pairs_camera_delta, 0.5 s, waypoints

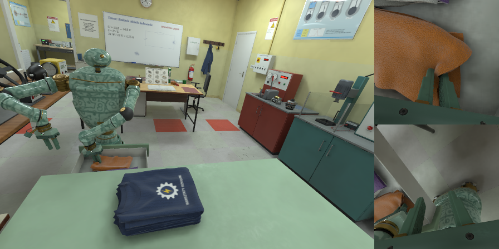R -810 140 1014, 9 91 41, -99 5 13, 40. L -618 260 1163, 14 87 47, -98 20 -7, 11. Base. Camera 1459, 13 -90 -41

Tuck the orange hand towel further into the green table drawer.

R: position x=+0 y=+0 z=+0 | L: position x=+3 y=+0 z=+1 rotation rx=+0.2 ry=+0.5 rz=-1.1 grip=-6 | base forward=+0 left=+0 turn_left=+0.0
